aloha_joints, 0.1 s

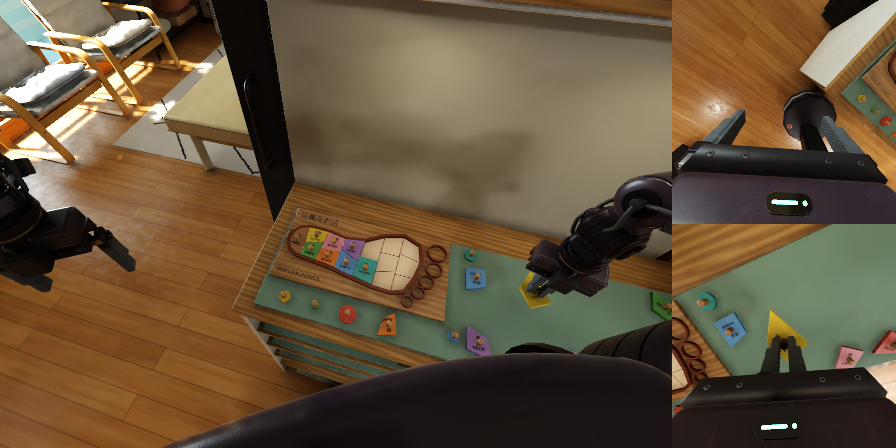R joints 93 112 -114 115 -71 -10 -40, 248 -497 89, 0 0 -100, -74 -67 0, 11. L joints 136 55 -136 115 -74 20 142, 435 287 256, 0 0 -100, 0 -100 0, 110. Torso joints 798. Base. Camera 123 -22 679, 56 -17 -81, -29 -96 0
[2.369, 0.955, -2.367, 1.999, -1.299, 0.344, 2.484, 1.00, 1.624, 1.951, -1.984, 2.002, -1.245, -0.172, -0.704, 0.10, 0.798, 0.000, 0.000, 0.000]

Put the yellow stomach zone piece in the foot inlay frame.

[2.369, 0.956, -2.366, 1.999, -1.299, 0.345, 2.483, 1.00, 1.631, 1.810, -1.996, 2.049, -1.249, -0.183, -0.440, 0.00, 0.798, 0.000, 0.000, 0.000]
